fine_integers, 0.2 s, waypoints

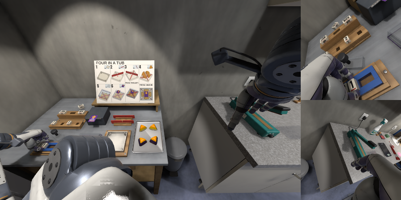R 449 43 330, 0 0 -100, 100 0 0, 96, tips 15 -12 123, 21 106 124, 4 106 125, -13 107 122, -28 104 102. L -112 658 39, 2 -2 -100, -67 -74 0, 12, tips 15 -28 124, 15 -65 125, 7 -45 62, -10 -43 56, -22 -41 51. Base. Camera 109 64 550, 55 59 -60, 73 -68 0
44940,4268,33047,-22217,-22201,4,9600,1493,-1201,12307,2112,10563,12425,394,10632,12533,-1255,10667,12163,-2811,10436,10223,-11216,65841,3897,29243,-11251,323,1192,1506,-2818,12411,1493,-6506,12531,686,-4513,6233,-984,-4295,5584,-2168,-4145,5106,0,0,0

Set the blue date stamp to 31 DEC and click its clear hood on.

44942,4280,33057,-22219,-22201,5,9600,1492,-1200,12307,2112,10562,12425,393,10631,12533,-1256,10666,12164,-2812,10435,10223,-11149,65913,4197,29238,-11254,316,1640,1506,-2418,12411,1493,-6906,12531,686,-4516,6225,-999,-4239,5603,-2090,-4057,5172,2,-1,-2
